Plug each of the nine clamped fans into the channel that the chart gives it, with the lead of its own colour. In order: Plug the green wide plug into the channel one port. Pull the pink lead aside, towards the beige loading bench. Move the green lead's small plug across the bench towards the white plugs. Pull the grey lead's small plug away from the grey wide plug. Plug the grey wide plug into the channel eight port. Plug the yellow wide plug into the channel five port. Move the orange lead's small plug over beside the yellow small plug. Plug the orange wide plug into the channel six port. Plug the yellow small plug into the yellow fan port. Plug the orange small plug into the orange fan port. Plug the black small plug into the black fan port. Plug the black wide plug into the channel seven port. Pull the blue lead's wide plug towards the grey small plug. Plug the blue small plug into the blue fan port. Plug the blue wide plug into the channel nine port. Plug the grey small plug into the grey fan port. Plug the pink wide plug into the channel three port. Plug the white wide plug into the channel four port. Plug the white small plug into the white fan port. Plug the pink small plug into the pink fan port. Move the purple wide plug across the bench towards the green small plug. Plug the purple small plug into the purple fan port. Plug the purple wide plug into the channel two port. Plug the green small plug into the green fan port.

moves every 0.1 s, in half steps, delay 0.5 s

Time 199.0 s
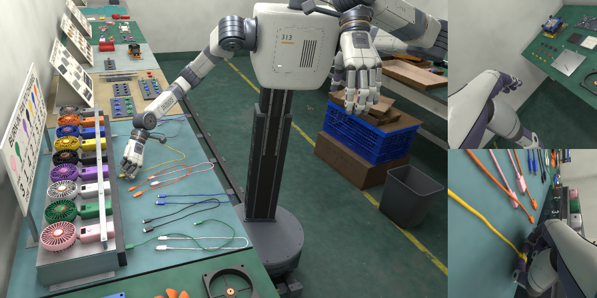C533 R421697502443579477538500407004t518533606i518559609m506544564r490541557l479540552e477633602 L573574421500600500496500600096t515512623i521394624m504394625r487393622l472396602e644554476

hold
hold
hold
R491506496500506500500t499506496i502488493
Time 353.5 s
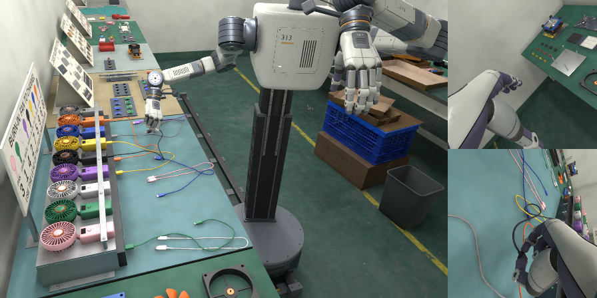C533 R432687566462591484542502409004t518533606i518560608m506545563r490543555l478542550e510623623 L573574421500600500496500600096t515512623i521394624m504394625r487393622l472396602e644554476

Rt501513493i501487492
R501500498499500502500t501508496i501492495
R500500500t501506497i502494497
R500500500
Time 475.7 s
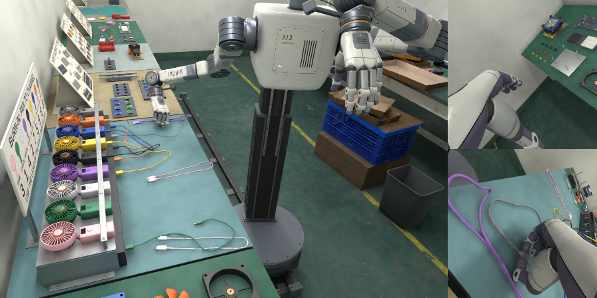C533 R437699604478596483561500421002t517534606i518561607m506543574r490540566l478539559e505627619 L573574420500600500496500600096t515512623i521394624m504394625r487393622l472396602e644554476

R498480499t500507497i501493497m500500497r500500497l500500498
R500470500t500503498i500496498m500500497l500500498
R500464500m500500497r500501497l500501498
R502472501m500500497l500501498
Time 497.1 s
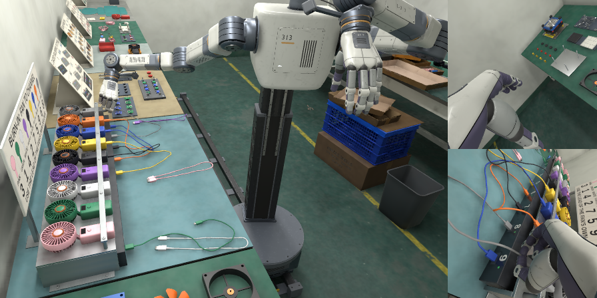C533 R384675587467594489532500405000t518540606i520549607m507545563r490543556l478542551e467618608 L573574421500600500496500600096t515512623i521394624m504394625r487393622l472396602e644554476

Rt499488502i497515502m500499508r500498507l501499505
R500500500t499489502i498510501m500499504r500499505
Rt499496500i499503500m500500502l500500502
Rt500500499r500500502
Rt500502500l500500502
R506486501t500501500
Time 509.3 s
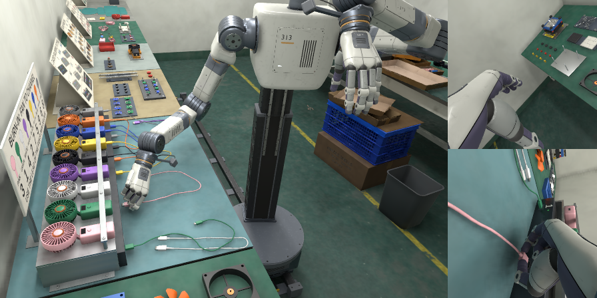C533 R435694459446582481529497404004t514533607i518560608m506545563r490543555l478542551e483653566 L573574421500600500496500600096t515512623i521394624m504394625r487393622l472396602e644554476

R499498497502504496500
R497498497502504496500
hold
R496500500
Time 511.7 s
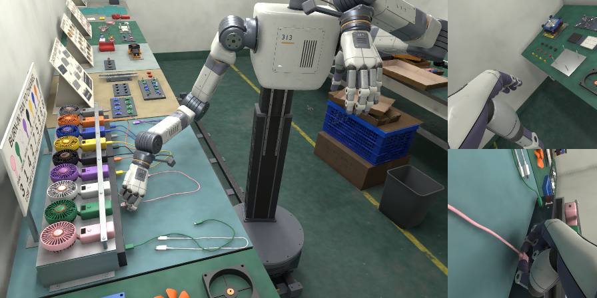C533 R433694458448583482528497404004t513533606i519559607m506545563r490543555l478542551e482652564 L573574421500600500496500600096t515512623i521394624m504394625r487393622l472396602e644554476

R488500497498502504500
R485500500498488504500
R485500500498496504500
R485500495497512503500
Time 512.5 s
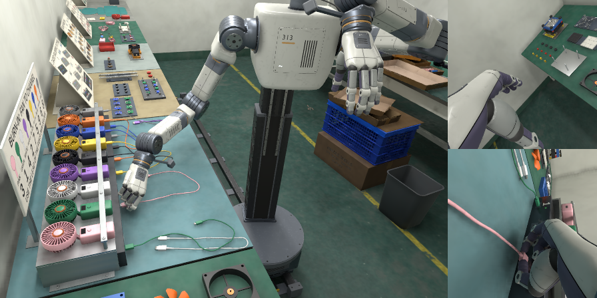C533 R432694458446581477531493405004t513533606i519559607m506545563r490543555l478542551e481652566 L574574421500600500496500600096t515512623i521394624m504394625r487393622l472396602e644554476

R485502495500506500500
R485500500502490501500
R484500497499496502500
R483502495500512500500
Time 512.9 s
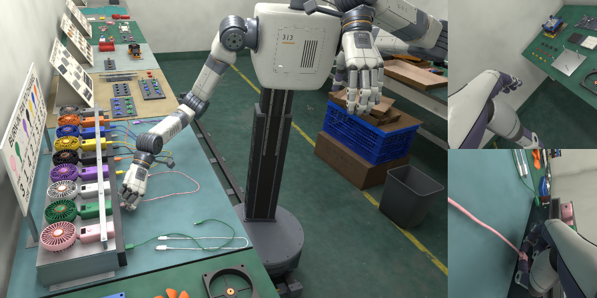C533 R431694458445580477530493405003t513533606i519559607m506545563r490543555l478542551e480651566 L574574421500600500496500600096t515512623i521394624m504394625r487393622l472396602e645554476

R483502495500512500500
R482502496500498500500
hold
hold
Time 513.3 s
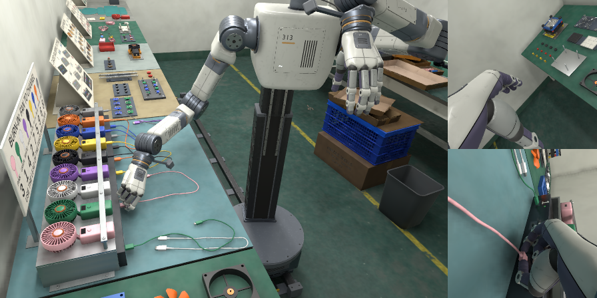C533 R431694458445580477530493405004t513533606i519560607m506545563r490543555l478542551e479651566 L574574421500600500496500600096t515512623i521394624m504394625r487393622l472396602e645554476

Rt507520488i504481488
hold
hold
hold
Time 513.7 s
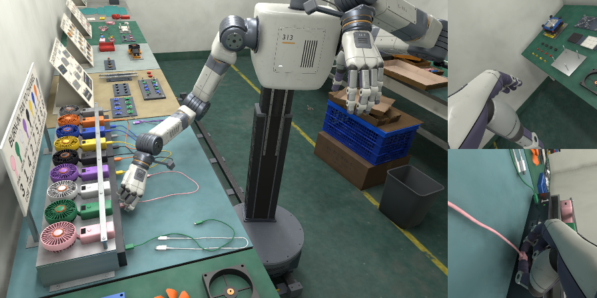C533 R431694458445580478527493404004t513533606i519559607m506545563r490543555l478542551e482652565 L574574421500600500496500600096t515512623i521394624m504394625r487393622l472396602e644554476

R496502500
R502502501500500500500
R506502501
R510502502
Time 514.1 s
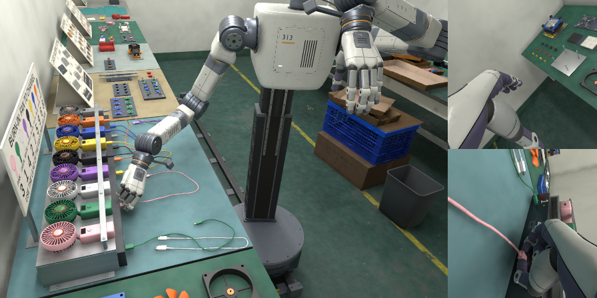C533 R431694457445580478528492404004t516533606i518560608m506545563r490543555l478542551e481652565 L574574421500600500496500600096t515512623i521394624m504394625r487393622l472396602e644554476

Rt502518489i504482488
Rt502519489i504481487
Rt503520488i505480486
hold
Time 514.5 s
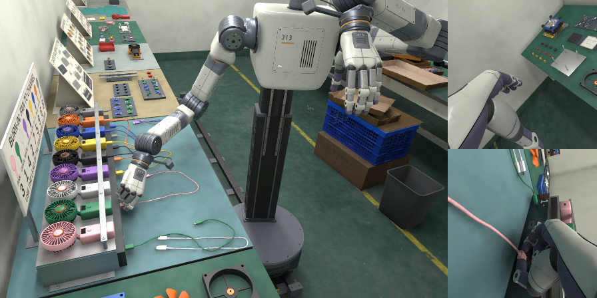C533 R431694457444580477528492404004t516533606i518560608m506545563r490543555l478542551e481652565 L573574421500600500496500600096t515512623i521394624m504394625r487393622l472396602e644554476

hold
hold
R500500500
R496500500
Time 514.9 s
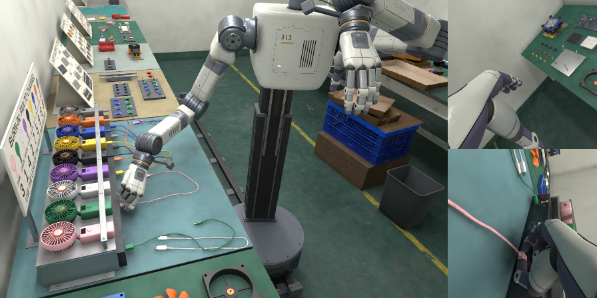C533 R431694458444580478528492404003t515533606i518560608m506545563r490543555l478542551e481652566 L573574421500600500496500600096t515512623i521394624m504394625r487393622l472396602e644554476

R494500499t503518489i504481486
R492502499t502512494i503486492
R495502498t501504498i501495498
R498502499t499499500i499501500
Rt499497500i499503500
R500500500t499494500i499505500
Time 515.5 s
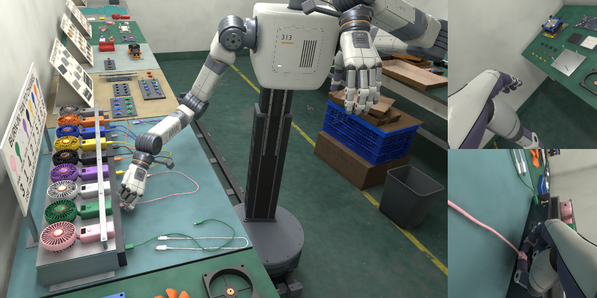C533 R431694458445580477528492404003t515533606i518560608m506545563r490543555l478542551e481652566 L573574421500600500496500600096t515512623i521394624m504394625r487393622l472396602e644554476

Rt500491502i498509500m500499505r500499504l501498503
Rt501496500i498506499m500498507l501497505
Rt502499500m500499507r500498509l500499503
Ri500499499m500500506l501498503
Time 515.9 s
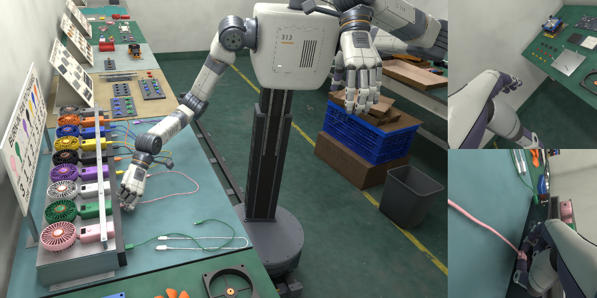C533 R431694458445580477528492404005t516533606i519560608m506545563r490543555l478542551e481651566 L573574421500600500496500600096t515512623i521394624m504394625r487393622l472396602e644554476

Ri500499500r500499506l501498503
R509494500t501502499i500499500m500500503l501499504
R527478499t501506498i501496498m500500499r500501499l500501502
R552464492502502501500t501509497i501492497m500500497r500500497l500501499
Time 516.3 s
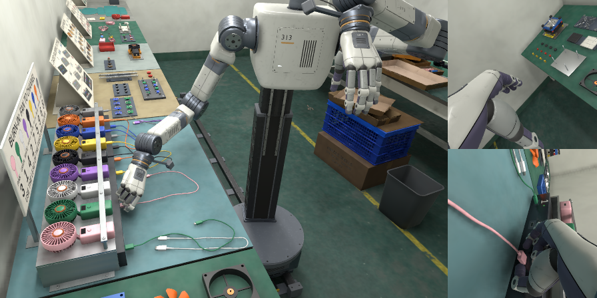C533 R431694458445580477528492404015t516525607i517569608m506543569r490541559l478540554e481652566 L573574421500600500496500600096t515512623i521394624m504394625r487393622l472396602e644554476

R573456477504506502500t501509497i502492497r500500497l501500497e565528472
R584456458504510502500t500496502i500503502m500500502r500500502l500500502e578532447
R585462439504510500500i499506503m500500502r500500502l500500502e561524435
R580474428504510500500m500501503r500500502l500500502e535514430
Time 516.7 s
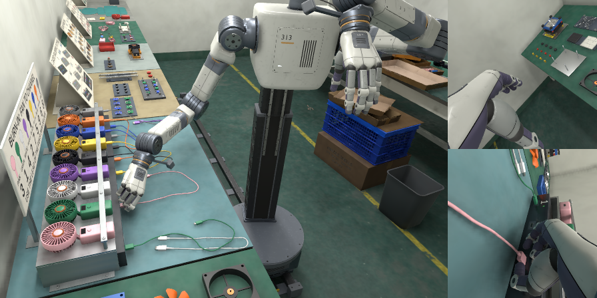C533 R432693458445580477528492404013t517527606i517567607m506543574r490540566l479538558e481652566 L573574421500600500496500600096t515512623i521394624m504394625r487393622l472396602e644554476

R572484420504510502500l500500501e512506427
R568492414504510502500m500500501e504500421
R565494411504508502500e506494415
R563496410504508502500e506490411
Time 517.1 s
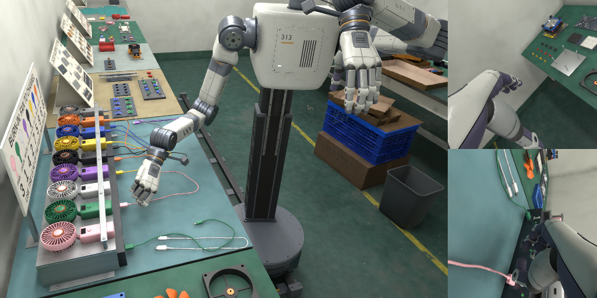C533 R445685453443580481524494403006t518532605i518563606m506543572r490540565l479539558e491656562 L573573421500600500496500600096t515512623i521394624m504394625r487393622l472396602e644554476

R565498411504508502500e505486413
R557498420504506502500e498482420
R547496433502504501500e501480433
R531498454e506486452
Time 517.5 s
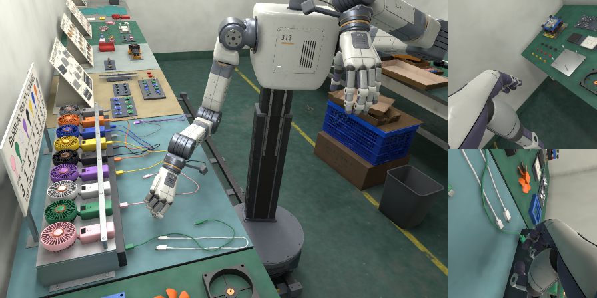C533 R459682437442580487517497402012t518527607i518567608m506544574r490540566l478539559e496658548 L573574421500600500496500600096t515512623i521394624m504394625r487393622l472396602e644554476

R517498477500502500500
hold
hold
hold
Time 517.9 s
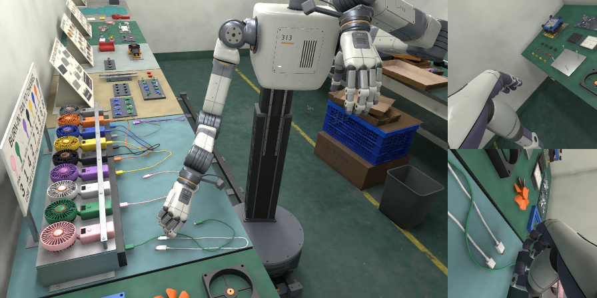C533 R471682421440580492513500401012t518527607i518567608m506543574r490540566l478539560e497655531 L573574420500600500496500600096t515512623i521394624m504394625r487393622l472396602e644554476

R493524501501502498500
R484548502501506498500
R480568502500510500500
R478570501498510499500e498500499
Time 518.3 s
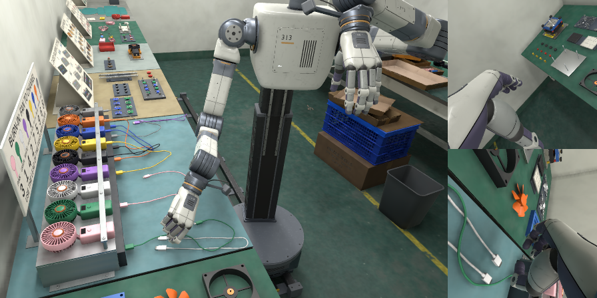C533 R474681417440580493511500401012t518527607i518567608m506543574r490540566l478539560e498653525 L573574421500600500496500600096t515512623i521394624m504394625r487393622l472396602e644554476

R482564501498508499500e492498499
R484550502
R493530501500500500500
hold
hold
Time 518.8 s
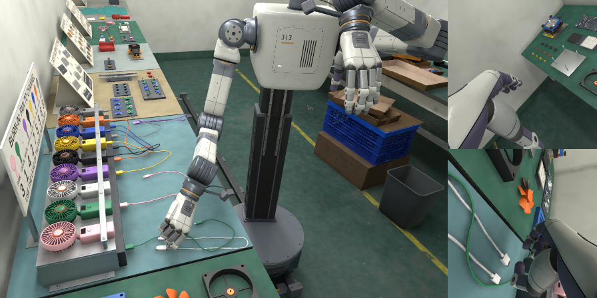C533 R471689417440580496508500400012t518527607i518567608m506543574r490540566l478539560e499654525 L573574421500600500496500600096t515512623i521394624m504394625r487393622l472396602e644554476

hold
R494506499
R493502497t503498501
hold
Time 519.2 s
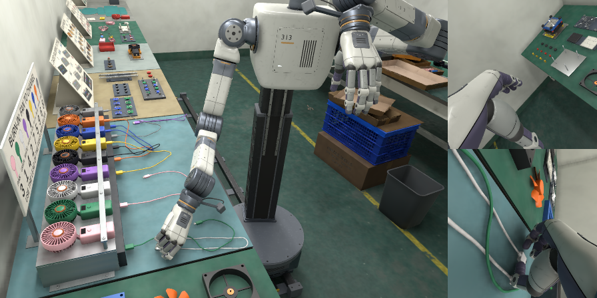C533 R469697417440580497504499400012t516528606i518567608m506543574r490540566l478539560e498653524 L573573421500600500496500600096t515512623i521394624m504394625r487393622l472396602e644554476

R493506497
R495506496t502499501
R496508494
R498508495
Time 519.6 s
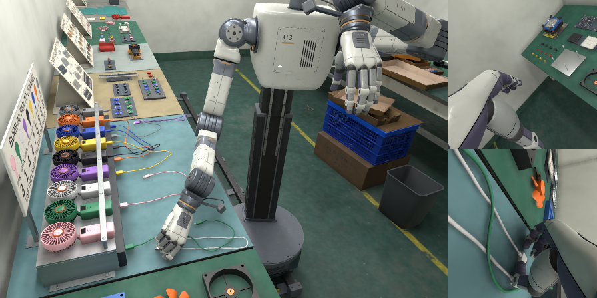C533 R469698417440580497505500400012t516528606i518567608m506543574r490540566l478539560e498653524 L573573421500600500496500600096t515512623i521394624m504394625r487393622l472396602e645554476

R497510497t502500500
hold
hold
hold
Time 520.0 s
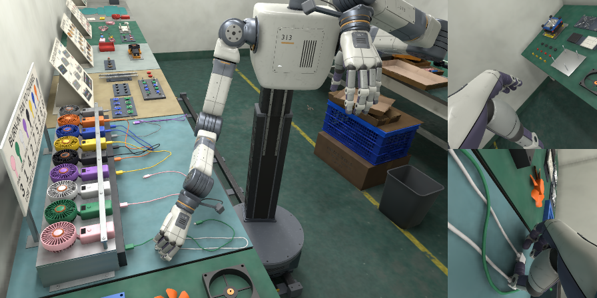C533 R468697416440580497505500400013t517527606i518567608m506543574r490540566l478539560e497653523 L573574421500600500496500600096t515512623i521394624m504394625r487393622l472396602e644554476

R499506502
R501504503
hold
Rt503501500
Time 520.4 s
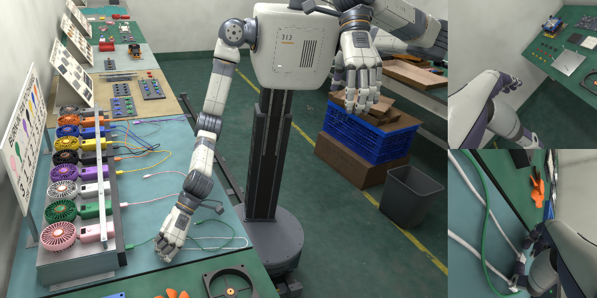C533 R468698415440580497505500400013t517527607i518567608m506543574r490540566l478539560e497652522 L573573421500600500496500600096t515512623i521394624m504394625r487393622l472396602e644554476

R502506501
R502508501t502505500i500495500
R502510501t501505500
Ri501495500
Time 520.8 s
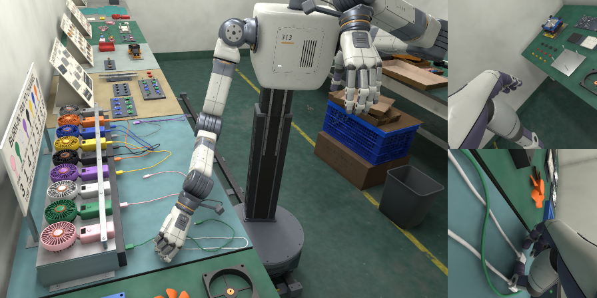C533 R468698415440580497505500400013t517527607i518567608m506543574r490540566l478539560e497652522 L573574421500600500496500600096t515512623i521394624m504394625r487393622l472396602e644554476

Ri501495500
Rt501502500i501495500
Rt501502500i501494500
Rt501499500
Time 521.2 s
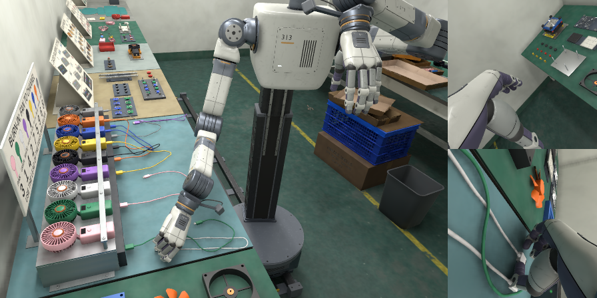C533 R468698415440580497505500400012t517528607i517566608m506543574r490540566l478539560e497652522 L573573421500600500496500600096t515512623i521394624m504394625r487393622l472396602e644554476

Rt500501498i500497498
Rt501508496i502491495m500500498r500501498l501501498
Rt502514493i503487492m500500497r500500497
Rt502514493i503486492m500500497r500500497l501500497
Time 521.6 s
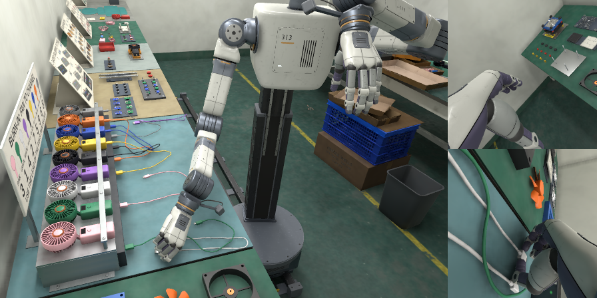C533 R468698415440580497505499400005t517532607i518562608m506543574r490540566l478539560e497652522 L573574421500600500496500600096t515512623i521394624m504394625r487393622l472396602e644554476

Ri502485492m500500497r500500497l500500498
Rm500500497r500500497l500500498
Rt501514493m500500497r500500497l500500498
Rt502514493m500500497r500500497l501501498
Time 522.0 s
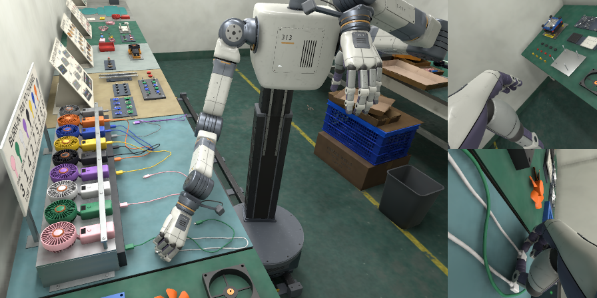C533 R468698415440580496505499400004t517533605i518560608m506543573r490540565l479539559e497652522 L573574421500600500496500600096t515512623i521394624m504394625r487393622l472396602e644554476

hold
Rm500500497r500501497l500501498
hold
hold
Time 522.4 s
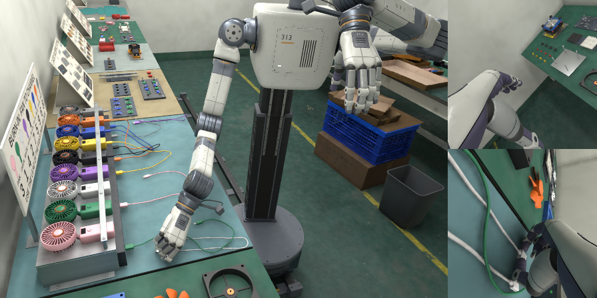C533 R468698415440580496505499400003t517533606i519560608m506543569r490540562l479540556e497652522 L573573421500600500496500600096t515512623i521394624m504394625r487393622l472396602e644554476

Rm500501498r499501499l500501498
hold
R498506504
R498502504m500501499r500502499
